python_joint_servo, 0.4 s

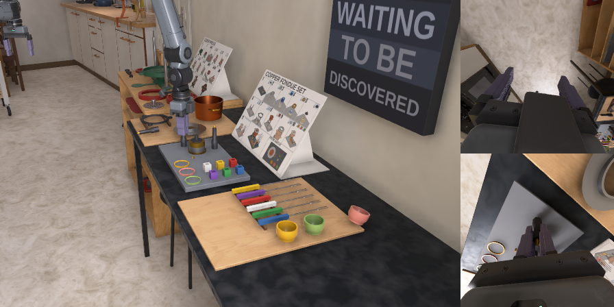R joints -5 76 -73 72 -11 4 169, 90 -630 81, 0 0 -100, 99 11 0, 15. L joints -38 -7 14 134 35 -96 -20, 181 349 261, 0 0 -100, 50 -87 0, 94. Torso joints 648. Base. Camera -1086 -1457 633, 80 43 -41, 47 -88 1
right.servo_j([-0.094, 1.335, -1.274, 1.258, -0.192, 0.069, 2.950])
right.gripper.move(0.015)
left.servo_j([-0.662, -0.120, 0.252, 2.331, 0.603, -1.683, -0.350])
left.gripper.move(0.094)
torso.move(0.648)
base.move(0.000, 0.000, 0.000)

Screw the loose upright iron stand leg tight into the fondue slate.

right.servo_j([-0.095, 1.335, -1.272, 1.258, -0.193, 0.069, 2.965])
right.gripper.move(0.030)
